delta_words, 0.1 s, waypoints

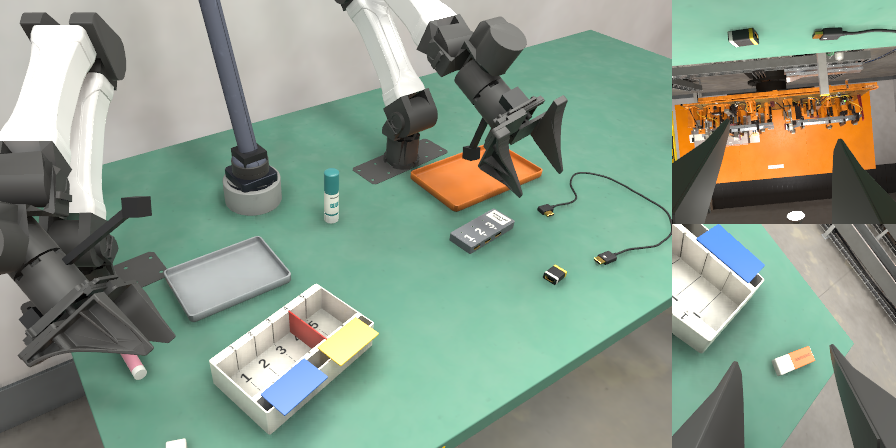R -192 483 413, 68 55 -49, -6 -63 -77, 64. L 313 485 735, 52 44 -73, 85 -27 45, 75. Camera 598, 1 62 79, 100 -1 0

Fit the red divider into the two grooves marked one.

R right 12 up 6 tipnear 3 ccw 6 tipleft 4 close 3
